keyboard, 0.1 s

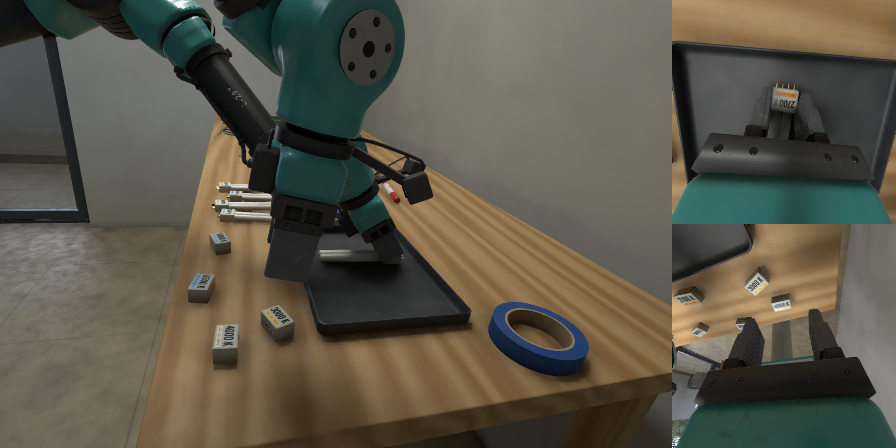R -31 169 318, -17 99 -2, 13 0 -99, 56. L 114 270 551, 56 82 8, 14 0 -99, 31. Camera 308, 4 40 92, 100 -10 0

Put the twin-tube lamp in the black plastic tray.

L> f4 x30
